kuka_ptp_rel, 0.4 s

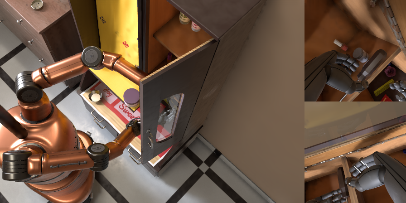R joints -1 100 29 57 149 69 -56, 678 121 917, 50 38 78, 85 -4 -52, 13, tips 12 27 104, 18 52 105, 3 52 105, -11 53 103. L joints 18 65 56 62 73 -74 -96, 696 189 977, 9 -2 -100, -75 -66 -5, 36, tips 13 -15 104, 18 -64 105, 4 -63 106, -10 -64 102. Torso joints 88. Camera 537 -463 2425, 3 39 -92, 100 -1 3

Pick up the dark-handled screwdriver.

L: PTP_REL {A1 0.19, A2 0.70, A3 -0.61, A4 0.26, A5 -0.50, A6 0.72, A7 0.80}
L: GRIP(36.2)
